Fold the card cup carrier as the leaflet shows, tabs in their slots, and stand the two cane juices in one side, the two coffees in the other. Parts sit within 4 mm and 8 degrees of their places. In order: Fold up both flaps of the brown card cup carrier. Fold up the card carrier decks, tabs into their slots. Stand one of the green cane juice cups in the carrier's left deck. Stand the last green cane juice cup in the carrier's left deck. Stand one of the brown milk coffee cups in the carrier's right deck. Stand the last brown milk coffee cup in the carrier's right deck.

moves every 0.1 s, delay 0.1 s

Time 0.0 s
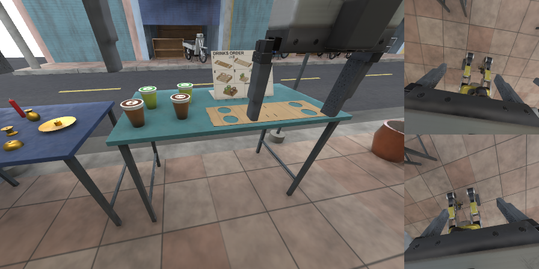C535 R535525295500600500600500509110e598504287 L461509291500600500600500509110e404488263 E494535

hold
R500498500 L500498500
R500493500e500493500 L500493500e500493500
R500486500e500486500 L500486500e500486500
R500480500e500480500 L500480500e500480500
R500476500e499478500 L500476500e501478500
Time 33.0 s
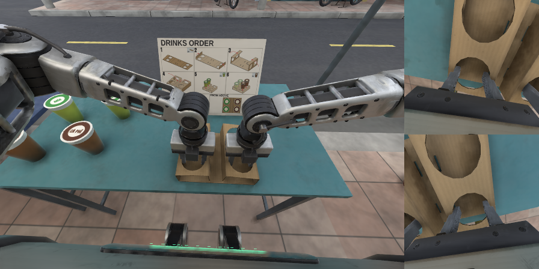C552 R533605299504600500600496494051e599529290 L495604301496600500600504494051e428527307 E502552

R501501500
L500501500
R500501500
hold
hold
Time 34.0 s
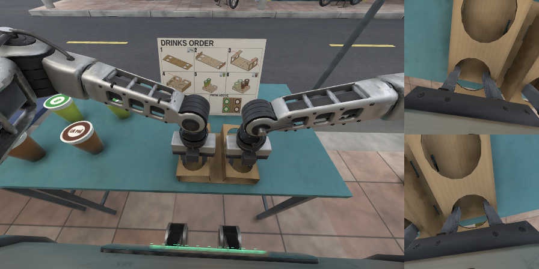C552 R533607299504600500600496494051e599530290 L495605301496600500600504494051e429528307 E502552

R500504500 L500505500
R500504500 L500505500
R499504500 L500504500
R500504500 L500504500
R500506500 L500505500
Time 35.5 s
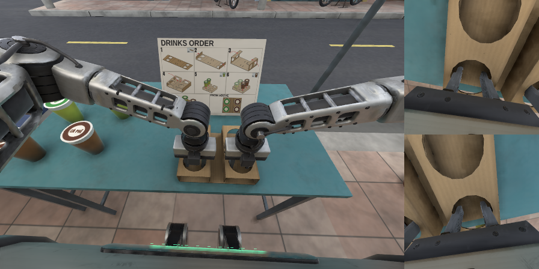C552 R533609299504600500600496495040e598531291 L496609301496600500600504495040e429531307 E502552

R500479500 L499478500
R501466500 L499465500
R505457500 L496456500
R510454500500500500540 L490453501500500500540e486472494
R519455499500500501540 L481456507500500500540e478474490
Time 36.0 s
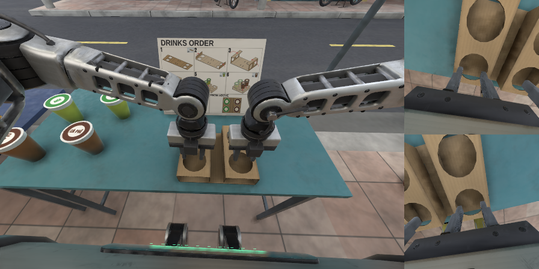C552 R535591299504600500600496495042e602522288 L493591301496600501600504494059e425521305 E502552

R528460499499500501540 L472463515499500500540e470482486
R540474501499500500537 L464479524499500500530e464492483
R549487502500500500500 L460494532
R554495502 L458502534
R554496502 L457503535
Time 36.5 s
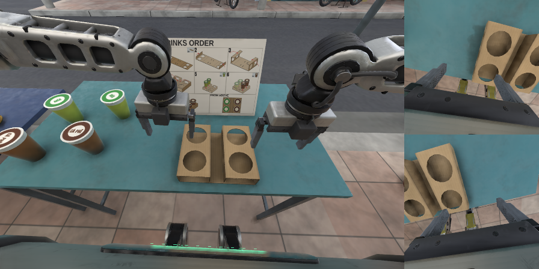C552 R557578299502600500600498495110e620519267 L475581315497600500600503494110e407517297 E502552

R552496502500500500500e524505454 L457503535500499500500
R549497502500499501500 L457503535
R537498501 L458502534
R523499501 L458502535501500500500e487502489
R511499501 L457502535e491501492
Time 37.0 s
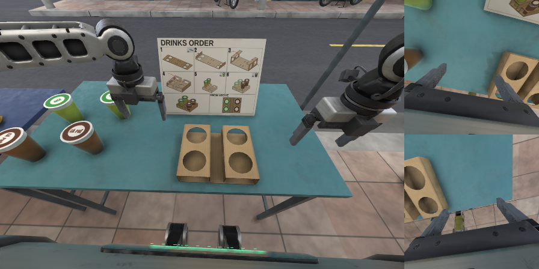C552 R578577300501600500600499496110e628522248 L452582333497600500600503495110e396520290 E502552

R505500501 L457502535e494502495
L458502535500500500500e498505499
L458502535500500499500e501505502
L458503534e504503504
L458502535
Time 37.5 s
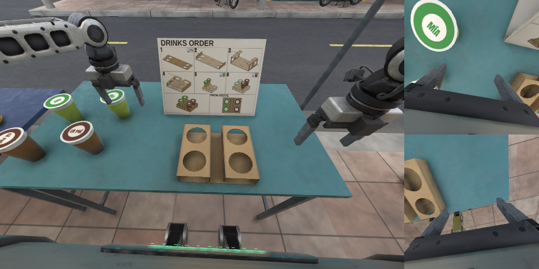C552 R580577300501600500600499496110e629523248 L429583352499600499600501495110e396522289 E502552

L460502534
L463502532
L472501524
L483500515501500500500
L493500508
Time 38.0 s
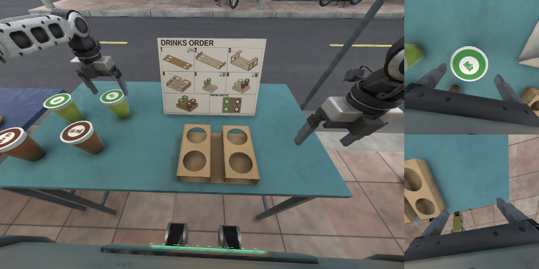C552 R580577300501600500600499496110e629522248 L412584366499600499600501495110e402524294 E502552

L497501504
hold
hold
hold
hold
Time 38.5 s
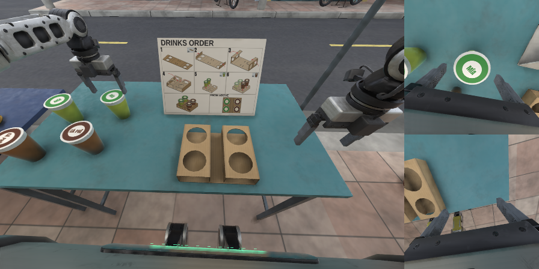C552 R580577300501600500600499496110e629523248 L411584367499600500600501495110e403525295 E502552

L500505500
L500511500
L501518500499500499500
L501522500
L501520500
L500514500500500500476
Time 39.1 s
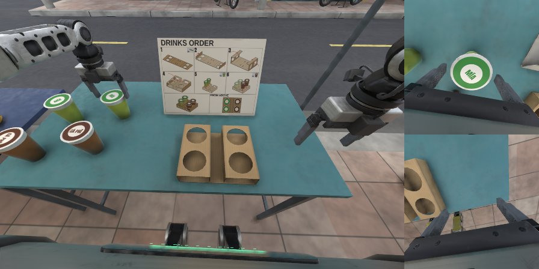C552 R580577300501600500600499496110e629523248 L411592367500600499600500495110e404529296 E502552

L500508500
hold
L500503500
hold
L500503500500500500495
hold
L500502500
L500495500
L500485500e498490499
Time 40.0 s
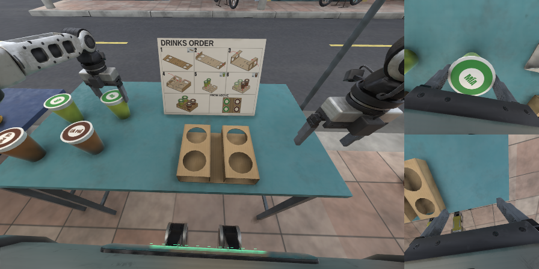C552 R580577300501600500600499496110e629523248 L411594367500600500600500495090e404530296 E502552

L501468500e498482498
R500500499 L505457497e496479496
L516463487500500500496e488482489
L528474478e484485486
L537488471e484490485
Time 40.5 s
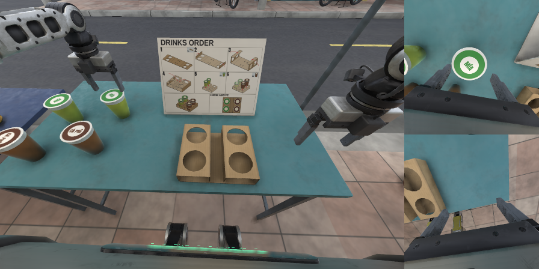C552 R580577300501600500600499496110e629522248 L416578364500600500600500495087e399520292 E502552

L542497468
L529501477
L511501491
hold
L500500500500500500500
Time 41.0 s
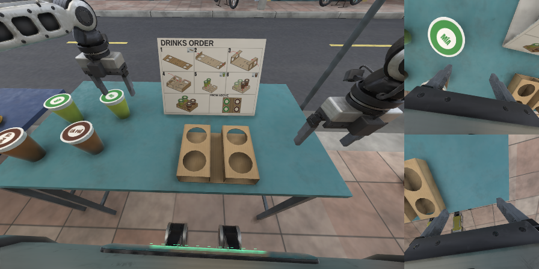C552 R580577300501600500600499496110e629523248 L429576353499600500600501495087e396519289 E502552

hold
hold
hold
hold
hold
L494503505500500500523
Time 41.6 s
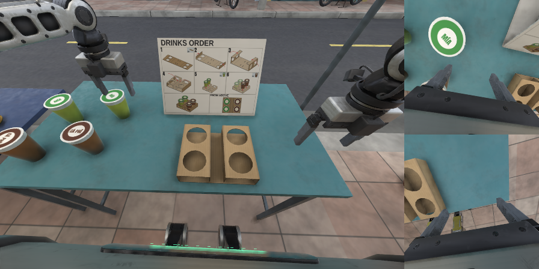C552 R580577300501600500600499496110e629522248 L429576353499600500600501495087e396519289 E502552

L487507510
L479512516
L472515522
L469517524500500499500
L470518524
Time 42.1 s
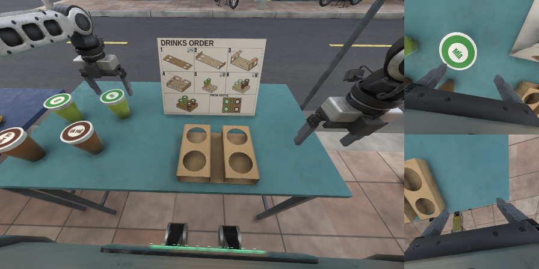C552 R580577300501600500600499496110e629523248 L419581361500600500600500495110e398522291 E502552

L478522517500500500500
L488525509
L495524504
L499519501501500500476
L500511500
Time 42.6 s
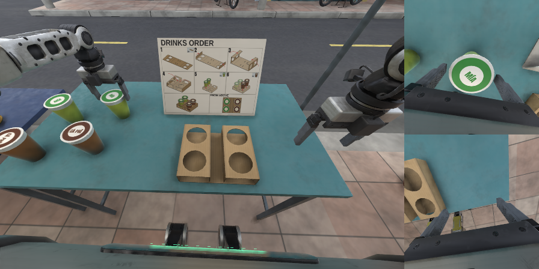C552 R580577300501600500600499496110e629522248 L411594367501600500600499495101e404530296 E502552

L500504500
L500502500500500501494
hold
hold
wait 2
L500495500
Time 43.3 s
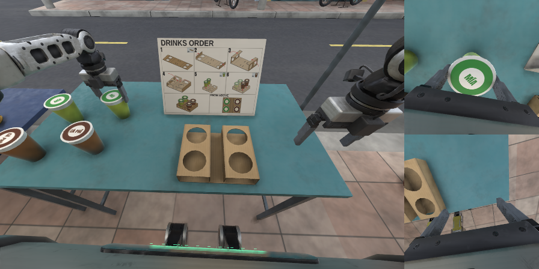C552 R580577300501600500600499496110e629523248 L411594367500600500600500495090e404530296 E502552

Re500500500 L500485500e500489500
L501467500500500500500
L505456497
L516460488
L528473478
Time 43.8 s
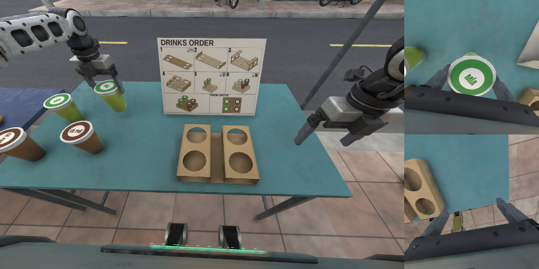C552 R580577300501600500600499496110e629522248 L414579365500600500600500495090e402522294 E502552

L538486470
L542495467e487493488
L544499466e491494491
L544500466e495496495
L545500466e498499498
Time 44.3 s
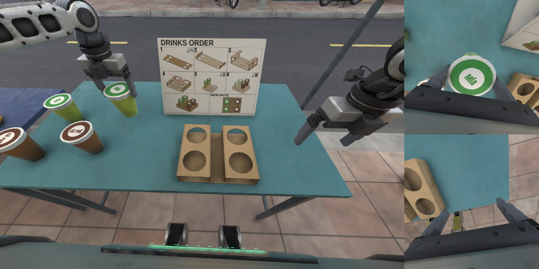C552 R580577300501600500600499496110e629522248 L435576348500600500600500495090e395519288 E502552

L545500466e502496501
L544501466
L544500466
L545500467
L544500467
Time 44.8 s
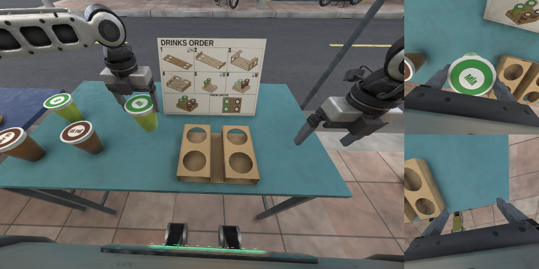C552 R580577300501600500600499496110e629522248 L459577330500600500600500495090e398517291 E502552

L544500466
L543500466e523493515
L544499467e526492516
L543499467e532493517
L542500468e534496517
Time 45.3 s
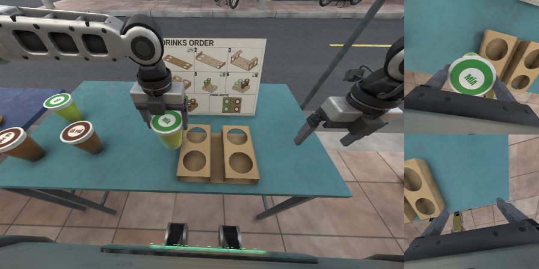C552 R580577300501600500600499496110e629522248 L480577314500600500600500495090e408515297 E502552

L539500470e535497515
L529500477e527496510
L518499485
L509498493
L504499498
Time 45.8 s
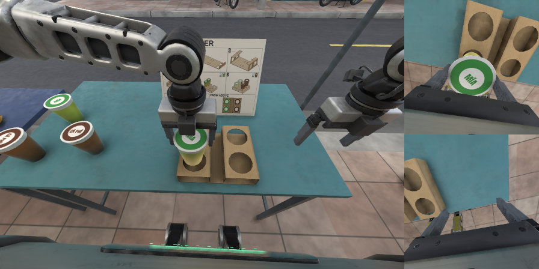C552 R580577300501600500600499496110e629522248 L495578301500600500600500495090e423513304 E502552

L501499500
hold
hold
L500506500
L500513500
L500521500
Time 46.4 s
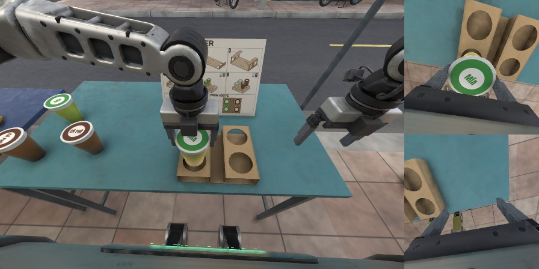C552 R580577300501600500600499496110e629522248 L496579301500600500600500495090e424514304 E502552

L500526500
L500525500
L500520500
L499514500
L500511500500500500521
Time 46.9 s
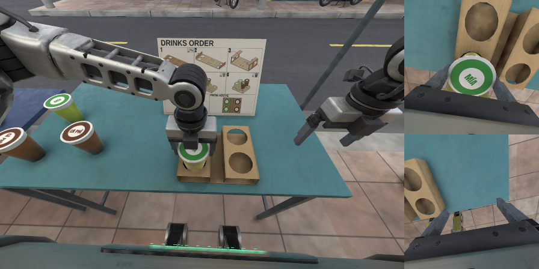C552 R580577300501600500600499496110e629522248 L496591301500600500600500495090e425521306 E502552

L500506500
hold
hold
hold
L500492500
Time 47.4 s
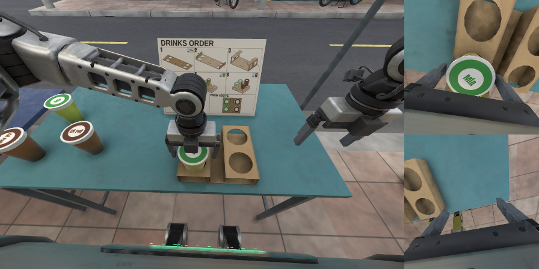C552 R580577300501600500600499496110e629522248 L496594301500600500600500495110e426522306 E502552

L499482500
L497469501e494481496
L491461504e488475492
L475470511501500500500e473484487
L459485517502500500500e460497482
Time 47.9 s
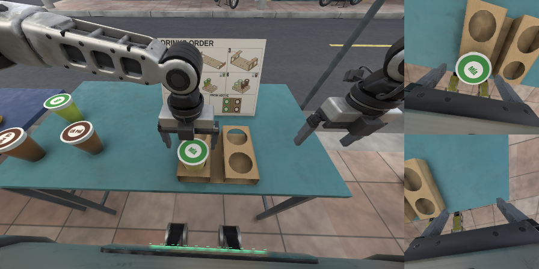C552 R580577300501600500600499496110e629522248 L493580303500600500600500495110e423515304 E502552

L451496521502500500500e453501477
L449501523502500500500
L449502523502500500500
L449502522502500501500
L449502522503500501500
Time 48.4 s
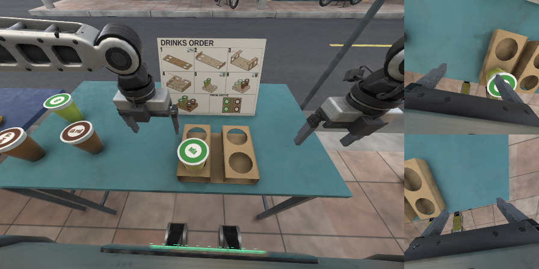C552 R580577300501600500600499496110e629522248 L464579315501600504600499495110e396517288 E502552

L449502523
L449502523502500500500
L449502522503500500500e480503473
L449501522
L449500523503500500500
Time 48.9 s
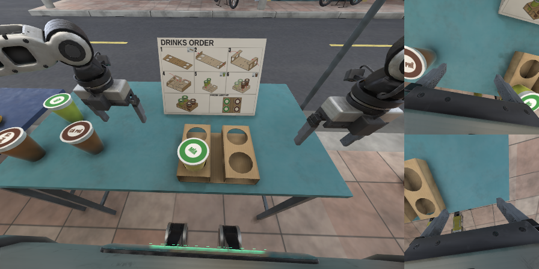C552 R580576300501600500600499496110e629522248 L439580326501600509600499495110e385519276 E502552

L449502523
L449502522503499501500
L449501522503499501500
L449501523503500501500
L449502523e499500498
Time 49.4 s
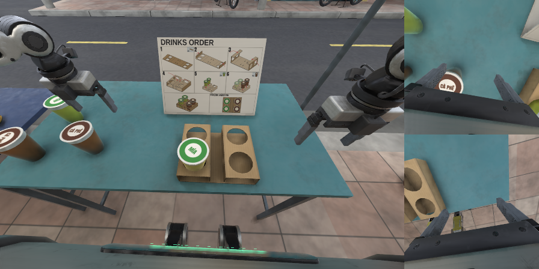C552 R580576300501600500600499496110e629522248 L411580339501599513600500495110e379523267 E502552

L450502523502500500500e501499502
L450501523503500500500e502500504
L450502523503500500500e504502507
L449501523503500501500e507502514
L450501523503500501500e510503519
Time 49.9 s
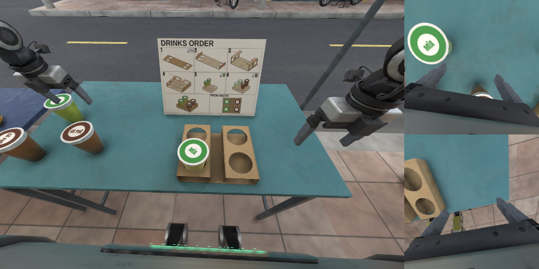C552 R580577300501600500600499496110e629522248 L384582351501599517600499495110e380524269 E502552

L454501521503500500500e513503523
L458502520e520504528
L467501517502500501500e521504529
L477501513
L487500507
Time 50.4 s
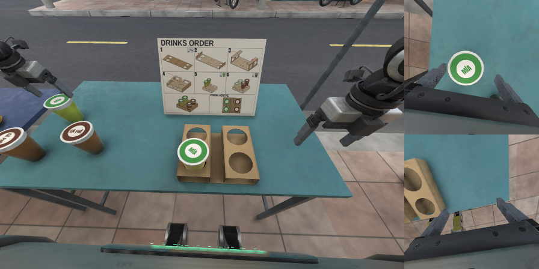C552 R580577300501600500600499496110e629522248 L361582361501598520600500495110e391526284 E502552

L495500503
hold
hold
L500506501
L499513501
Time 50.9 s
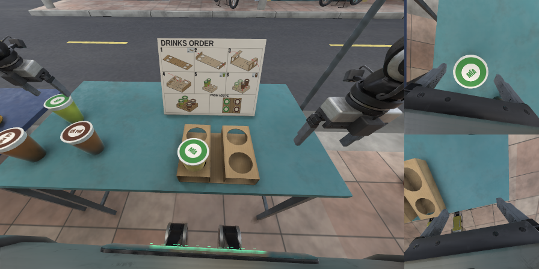C552 R580577300501600500600499496110e629522248 L360583362501598521600500495110e393527287 E502552

L500521501
L500524501
L500522501
L499517501501500500475
L499510500
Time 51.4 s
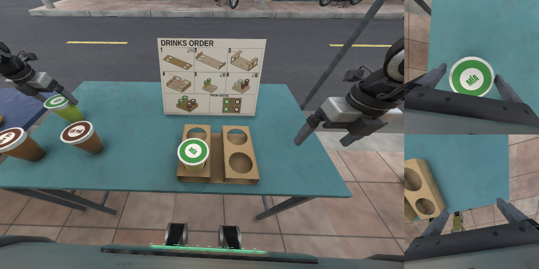C552 R580577300501600500600499496110e629522248 L360594363501598521600500495091e395533289 E502552

hold
L499505499
hold
L499505499499500500490
hold
hold
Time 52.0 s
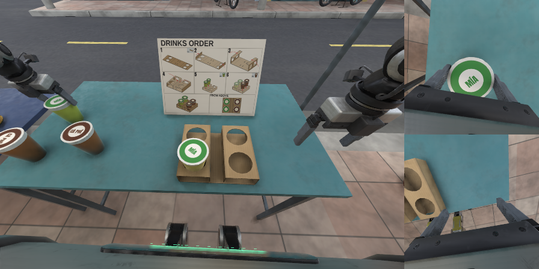C552 R580577300501600500600499496110e629523248 L359594363501598522600500495092e395533289 E502552

L499497499
L499487499
L501469499
L504457499
L514463497
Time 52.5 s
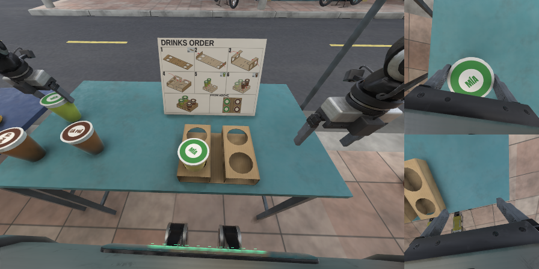C552 R580577300501600500600499496110e629522248 L360586362501598521600500495091e393528286 E502552

L524476494e479484476
L531484492e481487475
L541491490e484491478
L550497488
L553499487
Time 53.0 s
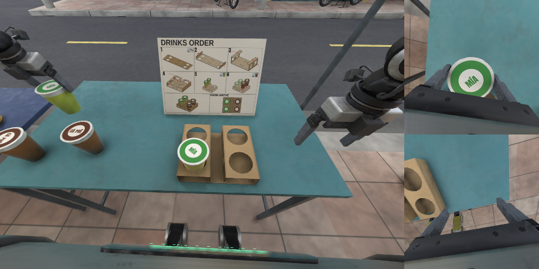C552 R580577300501600500600499496110e629522248 L373576359501598521600500495091e385522276 E502552

L553499487
L554499488
L554500488
L554499488e502496503
L554499487e504494506
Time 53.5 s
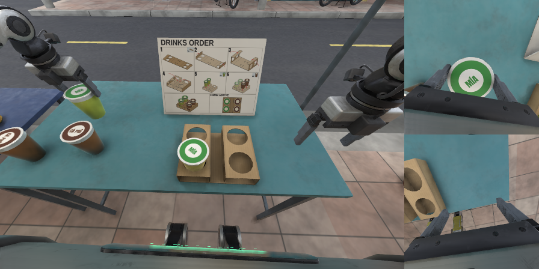C552 R580576300501600500600499496110e629522248 L401576352501598521600500495091e381522271 E502552

L553499487e506494509
L553500487e509494513
L553499488
L553499488
L553500488
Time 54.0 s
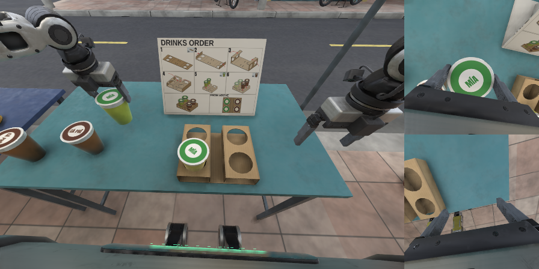C552 R580577300501600500600499496110e629522248 L430577345501598521600500495091e385519277 E502552

L553500487
L553500487e522492523
L553499488e527491525
L553499488e530493525
L553499487e533495525
